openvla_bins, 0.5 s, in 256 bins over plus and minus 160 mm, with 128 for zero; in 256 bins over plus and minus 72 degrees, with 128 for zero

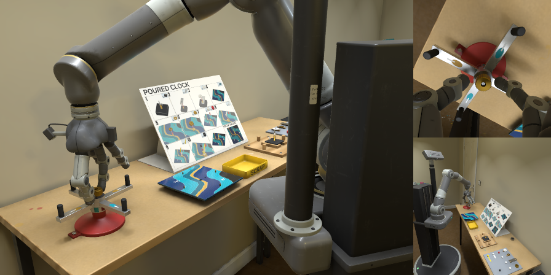R -264 121 841, 3 95 30, 13 -30 94, 42, tips 0 -34 176, 30 125 157, 0 32 178, -30 125 156. Base. Camera 1315, -2 -95 -30

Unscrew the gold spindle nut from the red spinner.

128 128 128 130 225 159 71 128 128 128 128 128 128 128 128 128 128 128 128 128 128 128
